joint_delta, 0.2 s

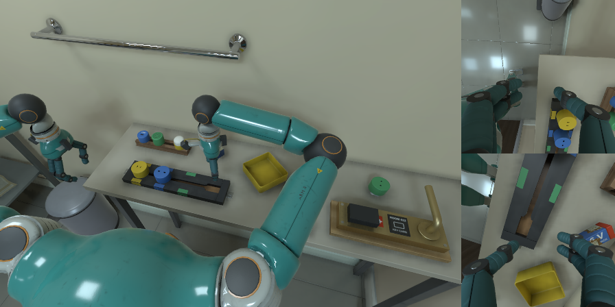R joints 115 56 -64 113 104 -98 65, 426 -77 89, 1 2 -100, 94 34 2, 61, tips 0 -40 146, 12 38 146, -12 38 146. L joints 133 111 -87 131 -64 96 43, 338 336 115, 1 -1 -100, 99 -10 1, 50, tips 0 34 145, 12 -33 146, -12 -33 146. Torso joints 405. Base. Camera -41 -238 705, 65 14 -75, 18 -98 -4

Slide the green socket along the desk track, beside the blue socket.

R470590513528511500386501t500500500i500500500m500500500 L499499499501499499500501t500500500i500500500m500500500 B500500500
